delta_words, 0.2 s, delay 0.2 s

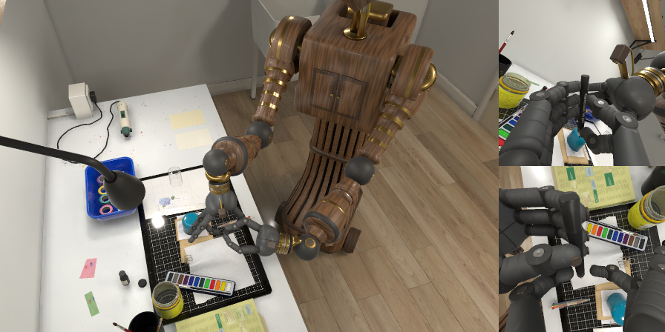R -69 1029 695, 8 91 -40, -98 0 -20, 21, tips 0 -20 129, 23 102 129, 0 19 131, -23 103 129. L -54 984 662, -98 -20 7, 18 -58 80, 6, tips 0 14 144, 23 -9 146, 0 -9 146, -23 -9 146. Camera 1186, 0 73 69, 100 0 0

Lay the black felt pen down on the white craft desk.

R right 1 up 3 near 2 close 11t500504500i500500500m500493500r500500500 L near 1 close 6t500469483i500517491m500519491r500519491
